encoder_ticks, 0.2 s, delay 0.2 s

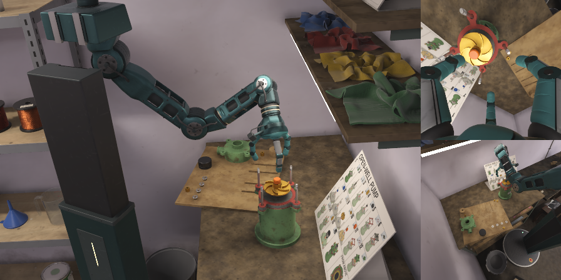R joints 62 39 85 -42 -109 -119, 248 -469 278, 1 -1 -100, 79 62 0, 103, tips 0 -61 152, 52 30 152, -50 29 152. Torso joints 844. Base. Camera -928 -946 1041, 75 46 -47, 48 -87 -8
2757,2487,3016,1573,809,690,103,0,-61,152,52,30,152,-50,29,152,844,0,0,2048

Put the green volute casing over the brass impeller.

2615,2450,3090,1566,788,658,73,0,-50,152,35,20,152,-35,20,152,844,0,0,2048
